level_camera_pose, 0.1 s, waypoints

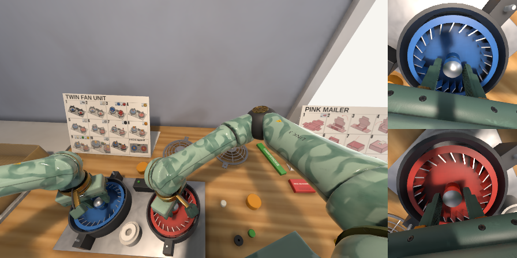R -68 509 168, 0 100 0, -46 0 -89, 39. L -328 508 184, 0 100 1, -93 0 -36, 39. Base. Camera 1383, 0 67 74, 100 0 0
R483627292500600500454500411039 L418627296500600501407500464039 B500500500

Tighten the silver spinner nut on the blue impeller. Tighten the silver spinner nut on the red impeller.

R483627292499600499502499400039 L418627296500600501434501424039
